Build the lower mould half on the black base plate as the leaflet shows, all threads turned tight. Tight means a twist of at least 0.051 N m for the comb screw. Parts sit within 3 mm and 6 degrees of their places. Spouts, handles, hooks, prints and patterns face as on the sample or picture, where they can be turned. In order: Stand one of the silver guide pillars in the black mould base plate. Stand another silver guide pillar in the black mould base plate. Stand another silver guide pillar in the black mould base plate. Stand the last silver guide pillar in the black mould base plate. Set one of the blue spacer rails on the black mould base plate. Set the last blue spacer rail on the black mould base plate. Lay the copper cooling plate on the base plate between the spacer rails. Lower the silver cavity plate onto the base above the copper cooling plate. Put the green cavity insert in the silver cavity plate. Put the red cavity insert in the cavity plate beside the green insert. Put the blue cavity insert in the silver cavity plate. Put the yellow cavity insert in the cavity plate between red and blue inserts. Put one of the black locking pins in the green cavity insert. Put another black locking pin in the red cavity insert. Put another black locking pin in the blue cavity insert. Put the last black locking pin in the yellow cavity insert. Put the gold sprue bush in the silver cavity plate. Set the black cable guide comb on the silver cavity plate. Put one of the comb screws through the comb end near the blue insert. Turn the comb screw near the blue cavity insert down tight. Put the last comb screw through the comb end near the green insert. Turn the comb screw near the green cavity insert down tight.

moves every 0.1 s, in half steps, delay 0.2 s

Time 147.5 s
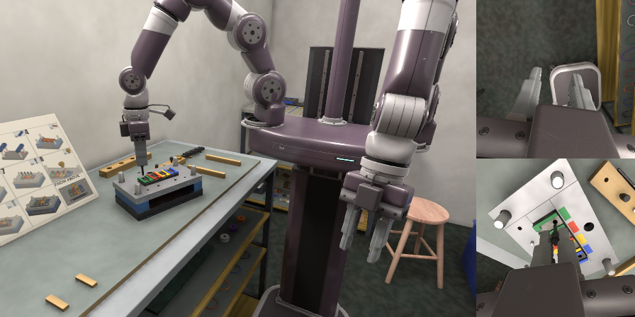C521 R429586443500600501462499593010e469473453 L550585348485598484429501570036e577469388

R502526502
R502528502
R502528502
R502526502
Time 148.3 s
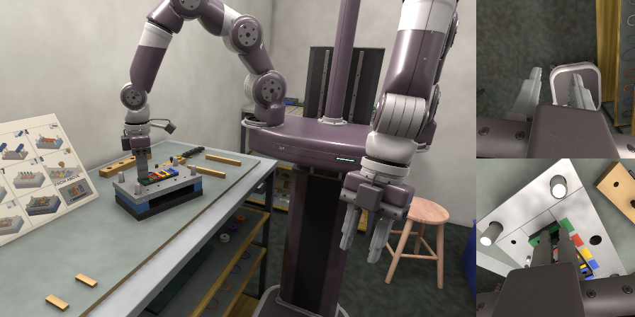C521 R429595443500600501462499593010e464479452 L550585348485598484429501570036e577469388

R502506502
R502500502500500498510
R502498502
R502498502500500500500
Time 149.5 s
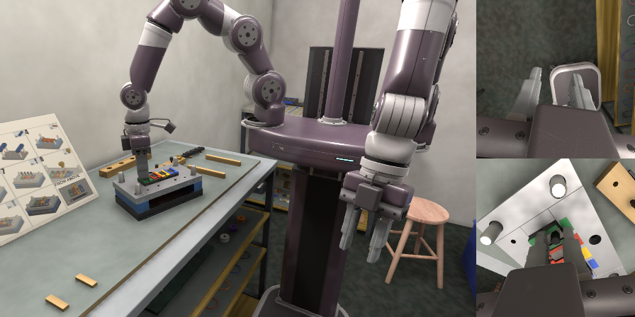C521 R429594443501600501462500593020e465478452 L549585348485598484429501570036e577469388

R467482575500508502500
R460498591500512502517
R464522590500512500500
R469542577500510500500
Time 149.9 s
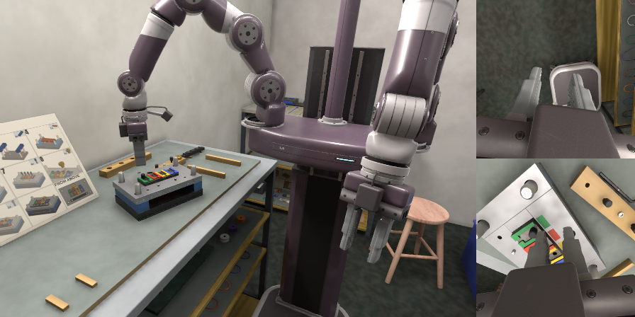C521 R424588453500600500466500594020e466475459 L550585348485598484429501570036e577469388

R479542555500506502500
R490532532
R497516515502502502500
R501504504
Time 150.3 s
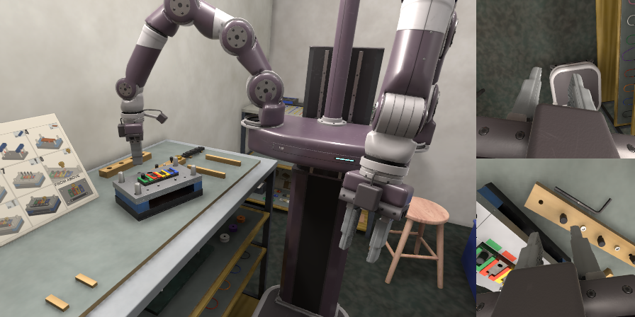C521 R417595469500600499473501596037e459482468 L549585349485598484429501570036e577469388

hold
hold
R504520501
R505540503500498500486
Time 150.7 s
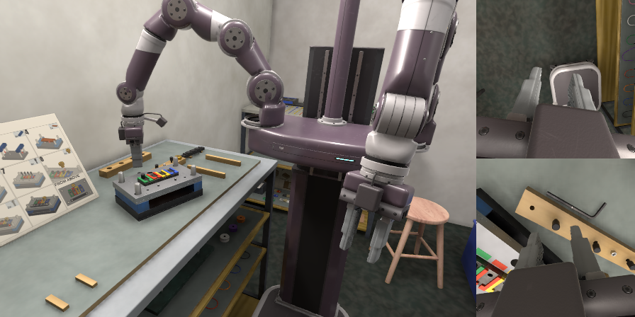C521 R417597471500600500474500597037e457483469 L550585348485598484429501570036e577469388

R503542504
R502534502
R504518499
hold
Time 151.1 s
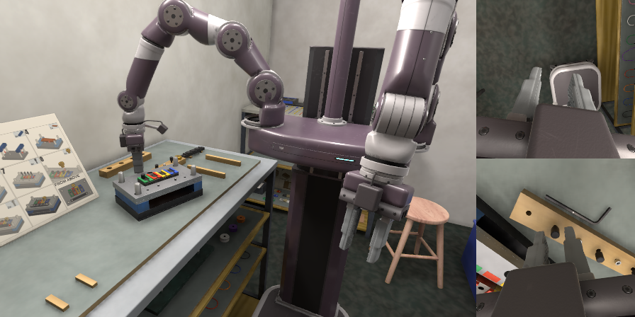C521 R417604471500600500473500596023e454488469 L549585349485598484429501570036e577469388

R504498501
R504498501498500502483
R502498502
hold
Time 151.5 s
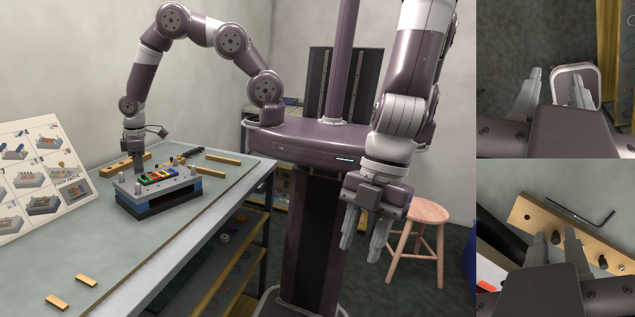C521 R417607471500600500473500596023e453490469 L550585348485598484429501570036e577469388

hold
hold
R502496500500500500496
hold
R502498502
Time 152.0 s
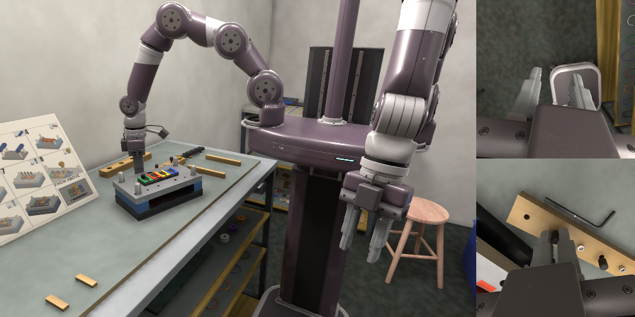C521 R417607471499600500473500596010e453490469 L549585349485598484429501570036e577469388

hold
R502496502
R502480502
R502462500
R502444500
R504434499
